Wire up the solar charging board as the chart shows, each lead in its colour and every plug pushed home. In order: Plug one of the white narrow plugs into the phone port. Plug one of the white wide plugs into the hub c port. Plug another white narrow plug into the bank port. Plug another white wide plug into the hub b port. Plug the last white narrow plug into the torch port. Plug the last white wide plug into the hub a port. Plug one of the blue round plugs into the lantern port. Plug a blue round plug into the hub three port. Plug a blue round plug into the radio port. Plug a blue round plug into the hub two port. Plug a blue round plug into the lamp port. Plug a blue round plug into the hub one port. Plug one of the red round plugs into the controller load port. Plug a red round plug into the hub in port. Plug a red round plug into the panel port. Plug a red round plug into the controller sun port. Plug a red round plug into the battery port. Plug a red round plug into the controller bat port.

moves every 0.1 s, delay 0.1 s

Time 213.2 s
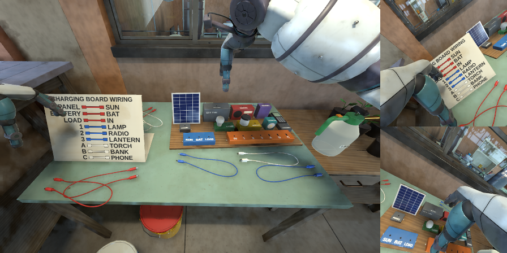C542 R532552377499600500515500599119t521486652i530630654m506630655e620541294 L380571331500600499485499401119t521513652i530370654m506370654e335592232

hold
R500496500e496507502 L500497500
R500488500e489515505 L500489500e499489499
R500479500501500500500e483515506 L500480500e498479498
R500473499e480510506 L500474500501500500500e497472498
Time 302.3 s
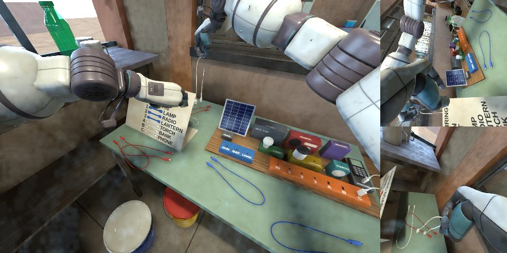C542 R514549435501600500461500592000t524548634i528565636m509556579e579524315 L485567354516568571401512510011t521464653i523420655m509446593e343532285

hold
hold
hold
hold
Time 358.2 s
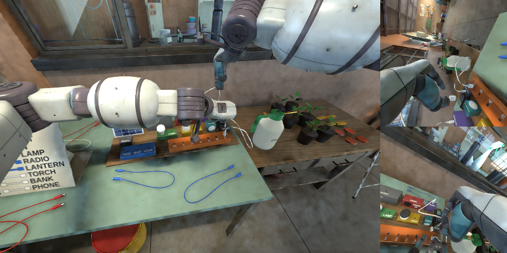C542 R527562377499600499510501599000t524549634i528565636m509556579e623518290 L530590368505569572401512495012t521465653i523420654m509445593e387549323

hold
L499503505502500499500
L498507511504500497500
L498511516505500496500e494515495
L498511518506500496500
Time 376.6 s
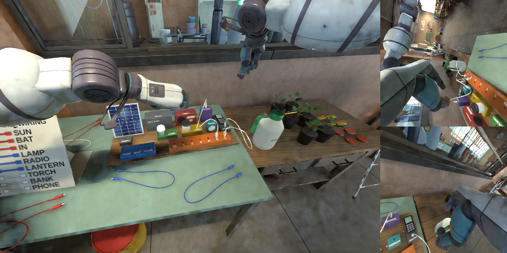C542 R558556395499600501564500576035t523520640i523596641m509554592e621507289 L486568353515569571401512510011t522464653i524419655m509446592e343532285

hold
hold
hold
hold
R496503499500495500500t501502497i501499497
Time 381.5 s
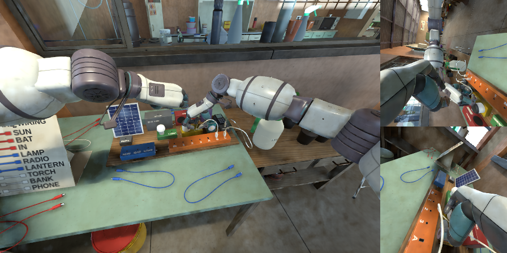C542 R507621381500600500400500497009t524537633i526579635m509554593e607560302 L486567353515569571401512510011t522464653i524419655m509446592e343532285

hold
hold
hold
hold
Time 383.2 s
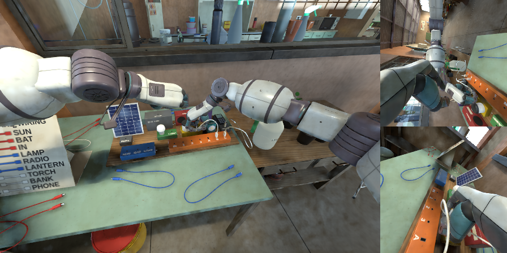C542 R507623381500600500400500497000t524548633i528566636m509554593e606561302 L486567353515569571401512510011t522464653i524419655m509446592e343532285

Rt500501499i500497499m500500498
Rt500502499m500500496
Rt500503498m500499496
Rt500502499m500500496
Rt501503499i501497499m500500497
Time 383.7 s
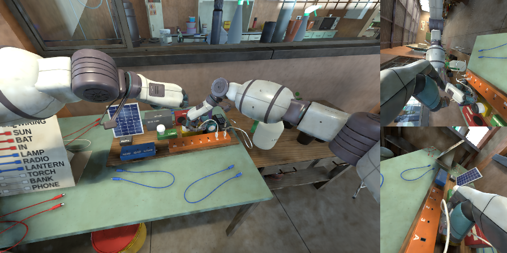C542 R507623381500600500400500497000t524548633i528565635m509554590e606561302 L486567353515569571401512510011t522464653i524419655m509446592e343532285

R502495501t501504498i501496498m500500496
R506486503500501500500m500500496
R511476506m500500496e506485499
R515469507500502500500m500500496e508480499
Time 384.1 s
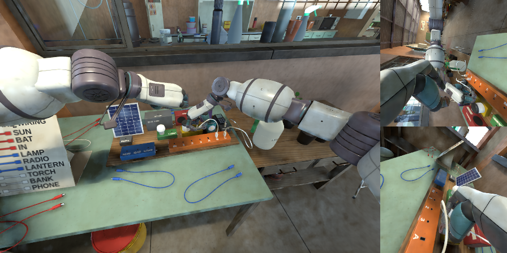C542 R508621381500600500400500497000t524548633i528564635m509554585e607560302 L486567353515569571401512510011t522464653i524419655m509446592e343532285

R517465509500502500500m500501497
R519465509500502500500m500501498
R523467511499502500500m500501498
R528472514499502500500
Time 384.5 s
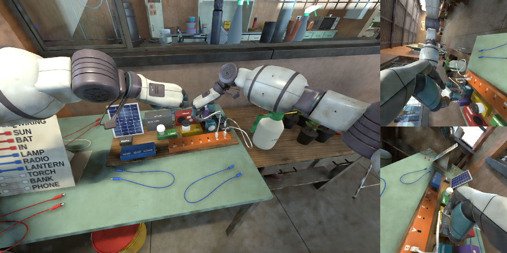C542 R516606385500600500400500500000t524548633i528564635m509555581e611552301 L486567353515569571401512510011t522464653i524419655m509446592e343532285

R532478516500502500500m500501499e507487497
R535486517500502500500e507490496
R538491518500502500500e506493497
R539495518500502499500
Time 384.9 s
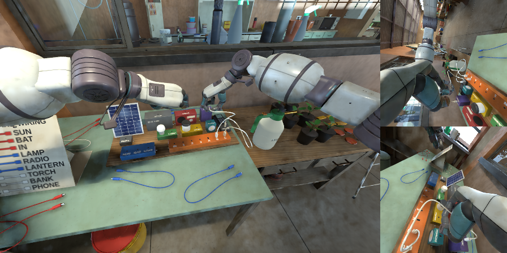C542 R527598391500600500400500503000t524548633i528564635m509556580e613549300 L486567353515569571401512510011t522464653i524419655m509446592e343532285

R539499519500503499500
R537504519
R535513518500502500500
R531521517500502500500e496506503
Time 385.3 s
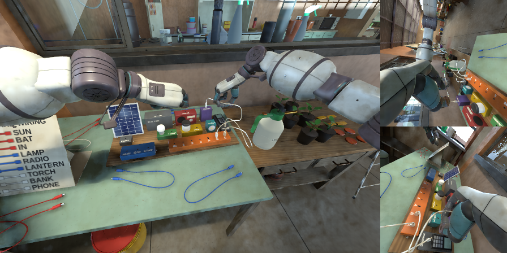C542 R543597398500600500400500506000t524548633i528564635m509556580e615548299 L486567353515569571401512510011t522464653i524419655m509446592e343532285

R527527516500502499500
R521531514500502499500
R517533512500502499500
R514530511501502499500
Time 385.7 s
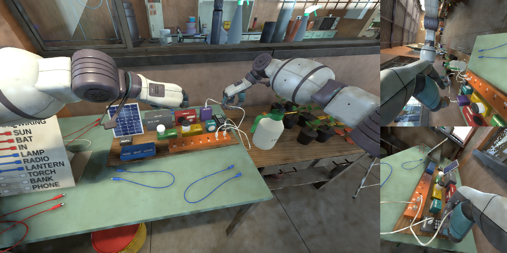C542 R554608404500600499400500509000t524548633i528564635m509556580e612553300 L486567353515569571401512510011t522464653i524419655m509446592e343532285

R512526509
R510522507501501500500e495507502
R508518506500501500500
R507515504500501499500
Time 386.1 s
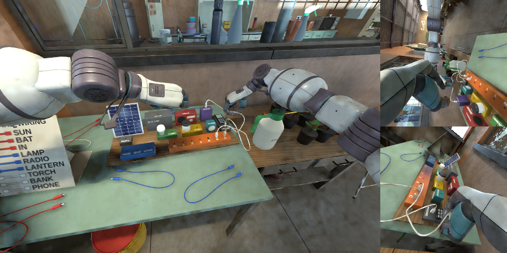C542 R560619408500600500401500511000t524548633i528564635m509556580e609558301 L486567353515569571401512510011t522464653i524419655m509446592e343532285

R504510503
hold
hold
R501500500
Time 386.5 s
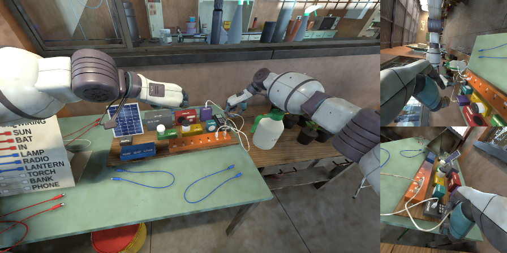C542 R561623409500600499401500511000t524548633i528564635m509556580e607559302 L486567353515569571401512510011t522464653i524419655m509446592e343532285

hold
hold
Rt500502500i500498499
Rt499493504i498509503m500499504
Rt499483505i496525506m500498509
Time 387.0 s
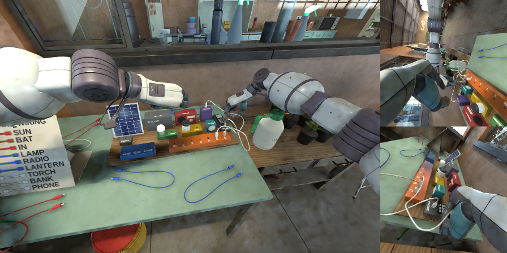C542 R562623409501600500401501511000t524548633i528564635m509556580e607559302 L486567353515569571401512510011t522464653i524419655m509446592e343532285

Rt498477506i496524506m499500509
Rt497478504i497523503m499501508
Rt498486502m500500505
hold
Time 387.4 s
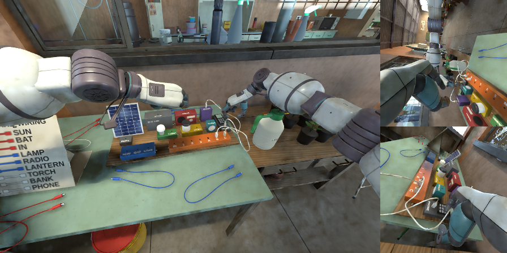C542 R562623409501600500401501511029t522524640i524592642m508555591e607559302 L486567353515569571401512510011t522464653i524419655m509446592e343532285

hold
hold
Rt501500500
Rt502500500
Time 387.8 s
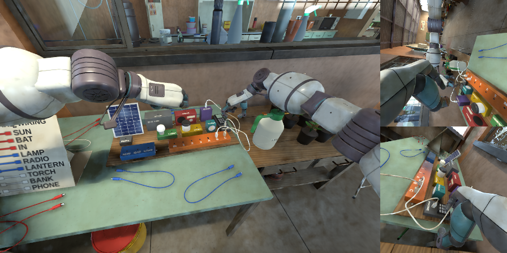C542 R562623409501600500401501511035t522520640i523596642m509554593e607559302 L486567353515569571401512510011t522464653i524419655m509446592e343532285

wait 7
R500496500
R500485500
R500473500
R500464500
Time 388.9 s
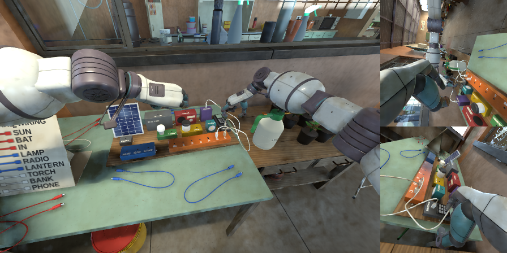C542 R562621409501600500401501511035t523520640i523596642m509554593e608558302 L486567353515569571401512510011t522464653i524419655m509446592e343532285

R500459499e505480499
R500454500e504475500
R499454500e503475499
R500454500e501477500
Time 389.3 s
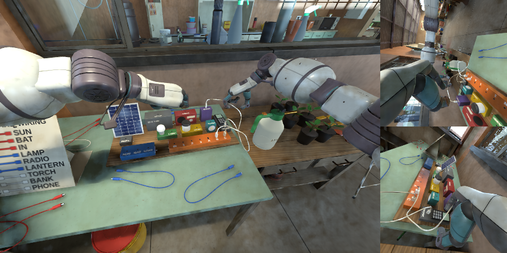C542 R562604409501600500401501511035t523520640i523596642m509554593e610550302 L486567353515569571401512510011t522464653i524419655m509446592e343532285

R500454500e500477500
R500454500
R500455500
R500458500500501500500
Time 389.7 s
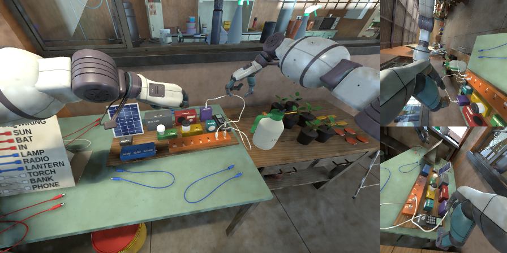C542 R562586409501600500401501511035t523520640i523596642m509554593e610541302 L486567353515569571401512510011t522464653i524419655m509446592e343532285

R500462501
R500466500e496480502
R500471500
R500476500
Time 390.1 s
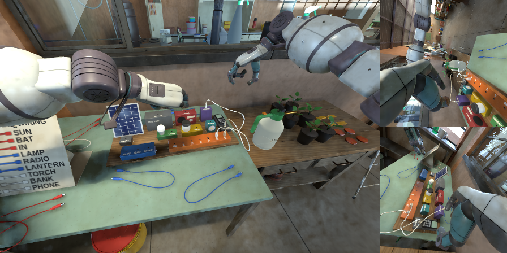C542 R562570409500600500401500512035t523520640i523596642m509554593e609533303 L486567353515569571401512510011t522464653i524419655m509446592e343532285

R500483500
R500491500
hold
hold
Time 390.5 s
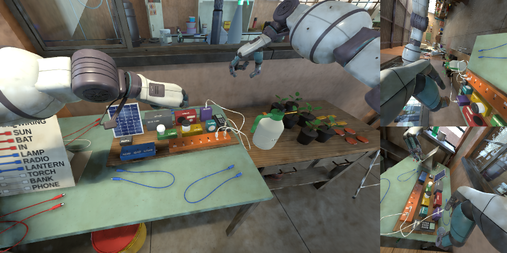C542 R562562409501600500401500512035t523520640i523596642m509554593e608529303 L486567353515569571401512510011t522464653i524419655m509446592e343532285

hold
R497501488t500501498i500499498
R494502475t501504493i501496493
R492503463t501508494i502493494e538506475
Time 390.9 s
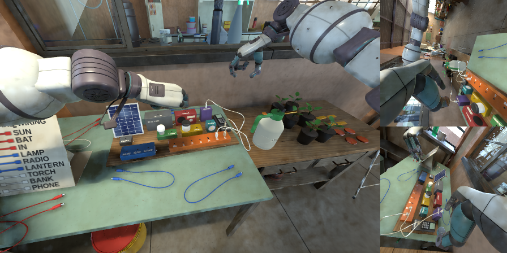C542 R561562408501600500401501512035t523520640i523596641m509554593e609530302 L486567353515569571401512510011t522464653i524419655m509446592e344532285

R491502457500500501500t501510496i502491497e538505474
R489502452t500510499i501490500e538506471
R488503450i500495500e536506470
R487504449i500495500e534505469
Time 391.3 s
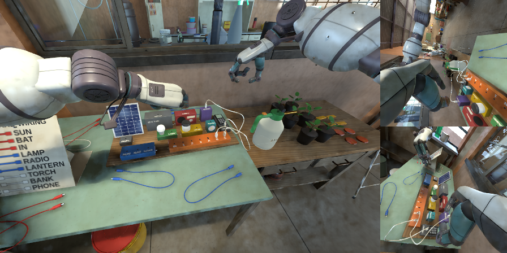C542 R557564392501600501401501512019t524530634i525586636m509554593e624532292 L486567353516569571401512510011t522464653i524419655m509446592e343532285

R488504449t501500500i501496500e530505471
R488504449t501500500e526505473
R488503451t500501500e524504473
R489504454t500499499i500499499e521503475
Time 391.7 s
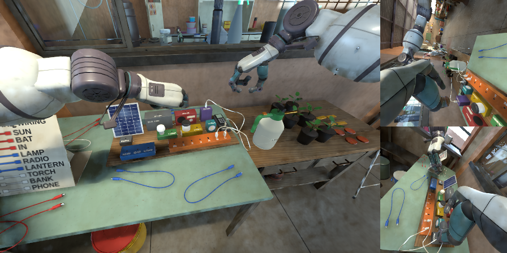C542 R552565371501600501401501512013t524534634i526580636m509554593e637534279 L486567353516569571401512510011t522464653i524419655m509446592e343532285

R490504457t500502499i500497499m500500498e517503479
R491502463t500501500i499500500m500500501e514502482
R492503468t499500500i500499500m500500501e512503484
R493501473t500502500i500501500e509499487
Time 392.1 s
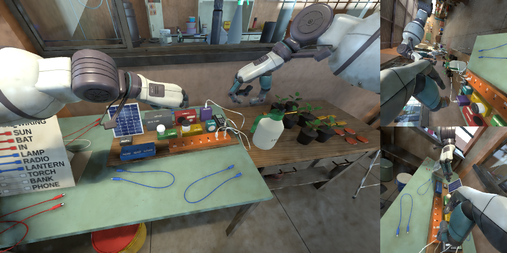C542 R548566354501600501401501512011t524535633i526578635m509554592e644534270 L486567353516569571401512510011t522464653i524419655m509446592e343532285

R495501478i500501500
R497501487
hold
hold
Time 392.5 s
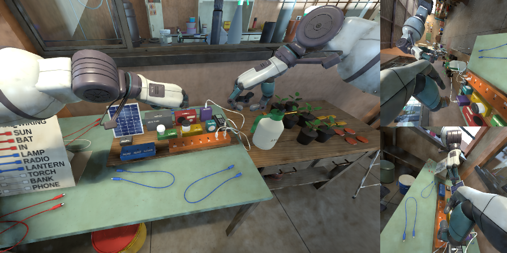C542 R545567345501600500401501512010t524537633i526580635m509554593e647535266 L486567353516569571401512510011t522464653i524419655m509446592e343532285

hold
B500500503
B502500511
B504500524
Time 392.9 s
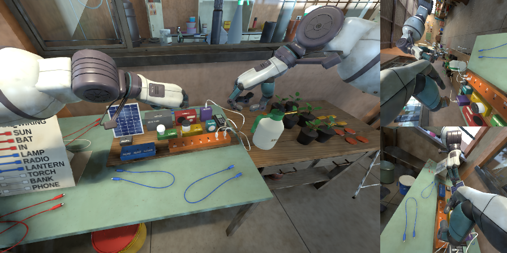C542 R545567345501600500401501512010t524537633i526580635m509554593e647535266 L486567353515569571401512510011t522464653i524419655m509446592e343532285

B506500537
B508500549
B509500559
B510500568
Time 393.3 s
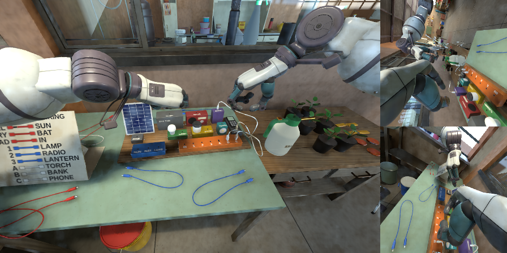C542 R545567345500600500401500512010t524537633i526580635m509554593e647535266 L486567353515569571401512510011t522464653i524419655m509446592e343532285

B511501574
B513501579
B513501581
B513500582
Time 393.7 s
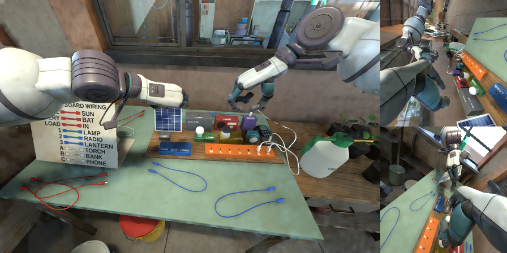C542 R545567345500600500401500512010t524537633i526580635m509554593e647535266 L486567353515569571401512510011t522464653i524419655m509446592e343532285

B512500580
B512500576
B511501570
B509501561
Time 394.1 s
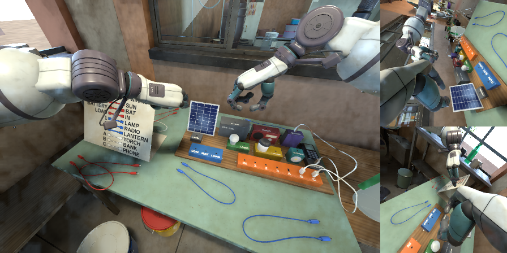C542 R545567345501600500401501512010t524537633i526580635m509554593e647535266 L486567353516569571401512510011t522464653i524419655m509446592e343532285

B508501551
B506500540
B504500528
B502500515
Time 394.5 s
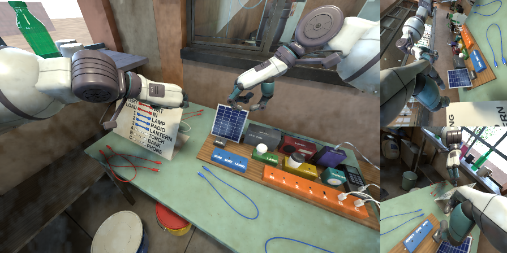C542 R545567345501600500401501512010t524537633i526580635m509554593e647535266 L486568353516569571401513510011t522464653i524419655m509446592e344532285

hold
hold
R499499502t500499500
R492495511500502500500t500500499i500499500
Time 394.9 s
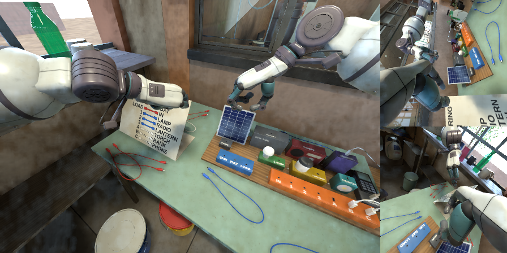C542 R545567345501600500401501512010t524537633i526580635m509554593e647535266 L486567353516569571401512510011t522464653i524419655m509446592e343532285

R484491522500505500500t500502499i500497499m500500497
R476488533500507500500t500501500i500499500m499500500
R473487540500508500500e474489532
R470488544501509500500i500501501m500500502e470487534
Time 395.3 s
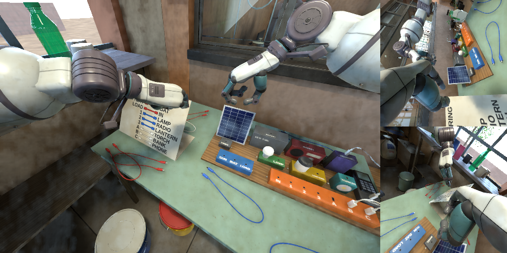C542 R540564353500600499402500518008t524538632i526578635m509554591e642533273 L486567353515569571401512510011t522464653i524419655m509446592e343532285

R468491545501509500500e468488533
R467493546501509500500e465488533
R467497547501509500500
R468505547502510500500
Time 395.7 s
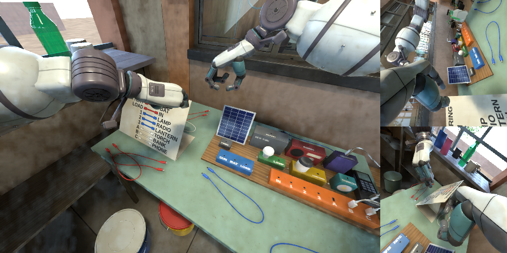C542 R528560371500600499404501530009t524537633i526579636m509554593e629528287 L486567353515569571401512510011t522464653i524419655m509446592e343532285

R468511546502510500500
R472523541502510500500e469504523
R476534535502509500500e474507518
R482545526502509500500e483513512
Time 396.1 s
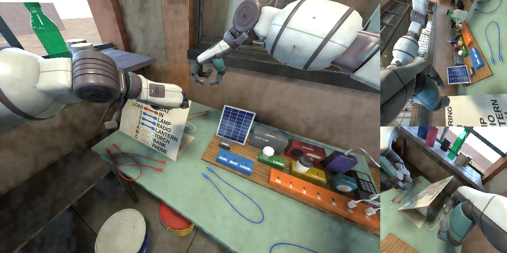C542 R514566391500600499410501544009t524537633i526579636m509554593e612529301 L486568353515569571401512510011t522464653i524419655m509446592e344532285

R487549519502509500500
R492557512501510500500
R494556509501510501500e499522502
R496558505501509501500e501521500
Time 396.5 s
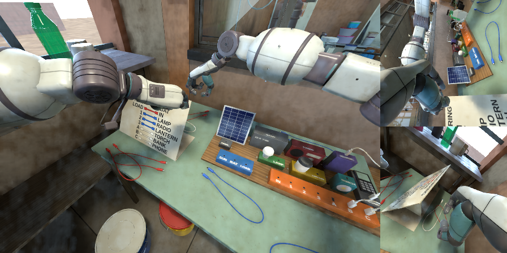C542 R509584398501600499416501554009t524537633i526579636m509554593e608535304 L486568353515569571401512510011t522464653i524419655m509446592e343532285

R497558504501509500500e500522500
R497556504502509500500e498522500
R497555503501509500500e496522501
R498550503501506500500e496521501
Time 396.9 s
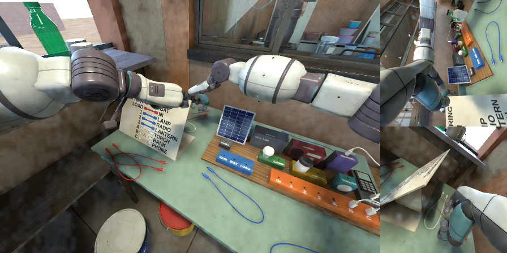C542 R507606401500600499423501564009t524537633i526579636m509554593e607544304 L486567353515569571401512510011t522464653i524419655m509446592e343532285

R498546502501503500500e495522501
R499538503e495519501
R499530502e495514501
R499519500
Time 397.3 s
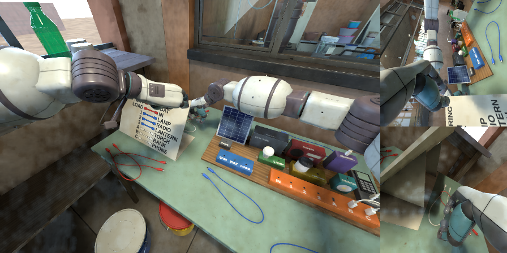C542 R506625402500600500427500569009t524537633i526579636m509554593e605552305 L486567353515569571401512510011t522464653i524419655m509446592e343532285

hold
hold
hold
R501506500500501500500
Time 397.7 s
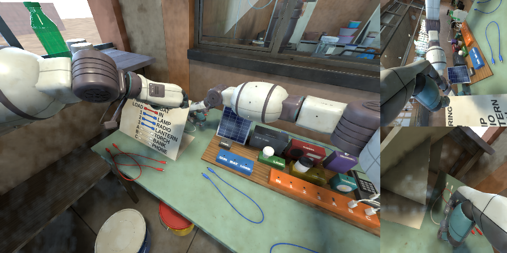C542 R506630402500600500427500569009t524537633i526579636m509554593e604554305 L486567353515569571401512510011t522464653i524419655m509446592e343532285

R501513500500502501500
R500519500500502501500
R500520500501502501500
R500520499
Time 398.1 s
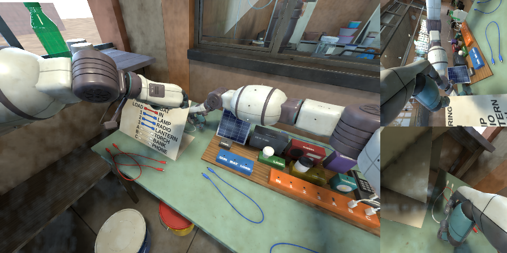C542 R506634402499600500429499570009t524537633i526579636m509554593e604557305 L486568353515569571401512510011t522464653i524419655m509446592e343532285

R500518499
R500514500
R500512500e499504499
R500509500e499501500
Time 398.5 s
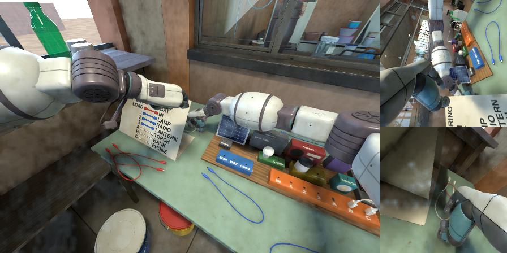C542 R506642402499600501429498571009t524537633i526579636m509554593e603562304 L486567353515569571401512510011t522464653i524419655m509446592e343532285

R500506500
R500504499
hold
Ri500501500
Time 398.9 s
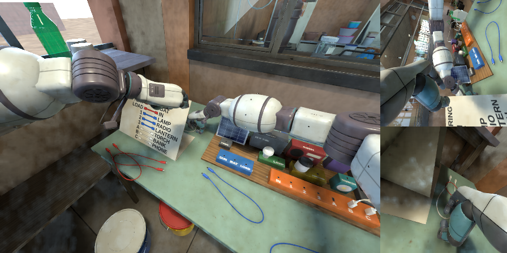C542 R506643402498600501429498571008t524537633i526579635m509554593e603562304 L486567353515569571401512510011t522464653i524419655m509446592e343532285

hold
R500504500500500500500t500502500i500499500
R500505500t500505500i500496501
R500508499
R500508499500500500500i500496501
R501508499501500501500t500502501i500496501
